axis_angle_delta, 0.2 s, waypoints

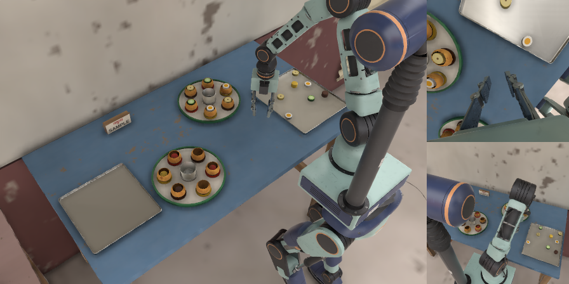R 440 -2 89, 0 0 -100, -75 -66 0, 40. Base. Camera -358 866 1217, 52 -41 -75, -63 -78 -1

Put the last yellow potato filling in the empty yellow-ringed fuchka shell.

position: 1.5 -5.3 0.0; rotation: 0.82 -0.33 -0.47 0.2
base: 0.0 0.0 0.0
